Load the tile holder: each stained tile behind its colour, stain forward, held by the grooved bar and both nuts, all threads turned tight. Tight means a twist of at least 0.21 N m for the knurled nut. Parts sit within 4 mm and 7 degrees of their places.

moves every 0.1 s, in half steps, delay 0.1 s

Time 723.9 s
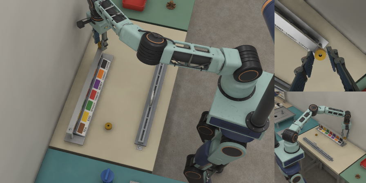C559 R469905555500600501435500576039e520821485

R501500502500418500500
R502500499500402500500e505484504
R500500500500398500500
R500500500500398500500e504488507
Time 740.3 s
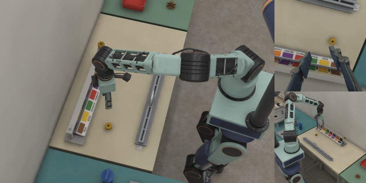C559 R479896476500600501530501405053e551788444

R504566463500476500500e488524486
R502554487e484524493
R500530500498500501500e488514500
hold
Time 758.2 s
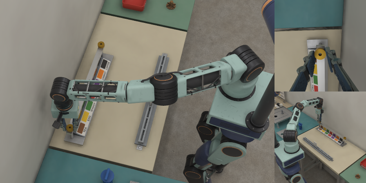C559 R443905451500600501401500511029e530824446

R499498498501608502500e500512491
R499498498501586502500
R499498498501542502500
hold
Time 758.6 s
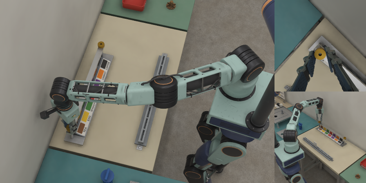C559 R443906451501600501435500576029e530826445

hold
R497498499501500502510
hold
hold
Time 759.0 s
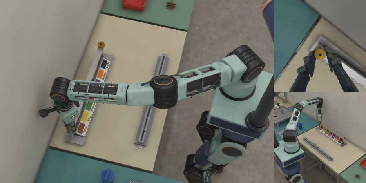C559 R443905451500600501438500579032e530826445

hold
R500500500500492500500
R500500500499454498500
R500500500499414498500
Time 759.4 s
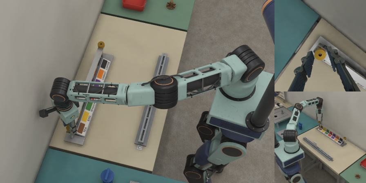C559 R443905451500600501437499577039e530825444

R501500502500396500500
R500500500500390500500e501492502
R500500500499390498500
R500500500499390498500
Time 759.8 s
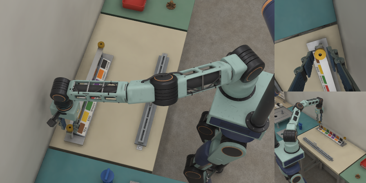C559 R443905451500600501401500517039e530823446

R500500500497390499500e500494504
R500500500500392500500
R500502500500392500500
R500500500499392498500
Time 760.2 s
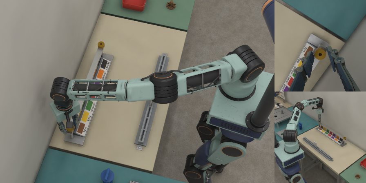C559 R443905451500600501421500439039e530822447

R501500502499390498500
R500498500500390500500
R502498499500392500500e499492503
R500500500499392498500
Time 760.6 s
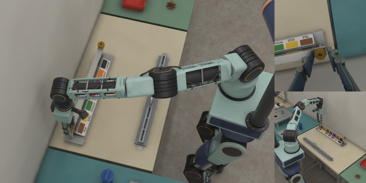C559 R443905451500600501491501400039e529819449

R500502500499390498500
R500500500500390500500
R502498499500390500500e498492505
R500500500499390498500
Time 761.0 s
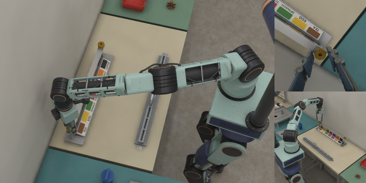C559 R443905451500600501567501426039e529817451

R500500500499390498500
R500500500500392500500
R500500500500390500500
R500500500499390498500e497496511
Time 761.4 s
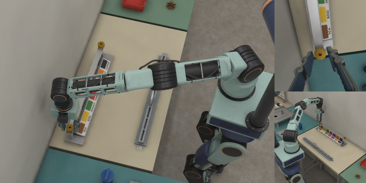C559 R443905451500600501600500498039e529815454

R500500500499390498500
R502500499499398498500
R500500500500438500500
R500502500498476501500
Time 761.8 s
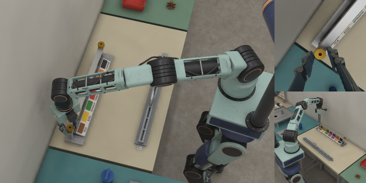C559 R443905451500600501571499570039e528814457

R500502500
hold
hold
R500500500502502499461
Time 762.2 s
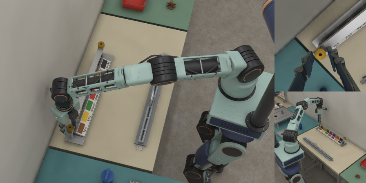C559 R443905451500600500563500578039e528813457

hold
R500500500500500500500
hold
hold
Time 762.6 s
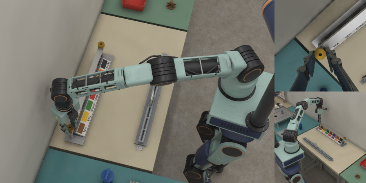C559 R443905451500600501564499577029e528814457

hold
R500500500500508500500
R500500500500546500500
R500500500501586502500e501506486
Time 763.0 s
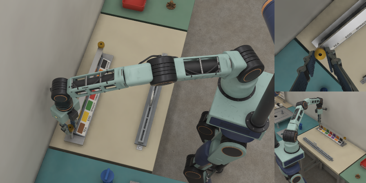C559 R443905451500600501565499576029e528814457

R500500500501604502500
R500500500501610502500
R500500500500610500500e503512485
R500500500500608500500
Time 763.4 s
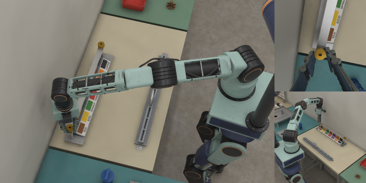C559 R443905451500600501599500514028e528815455

R500500500503608501500
R500500500503610501500
R500500500501610502500
R500500500501608502500e503510485
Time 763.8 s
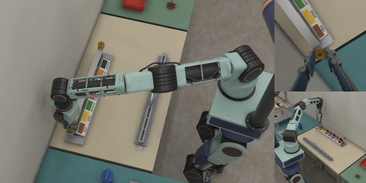C559 R443906451500600501577500437028e529817452

R500500500501608502500
R500500500502608499500
R500498500502608499500
R502498499503610501500e503512485
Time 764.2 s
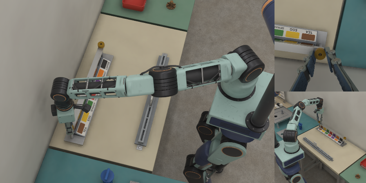C559 R443906451500600500507500400028e529819450

R502498499503610501500
R502498499503610501500
R500498500503610501500
R500498500500610500500e501514490
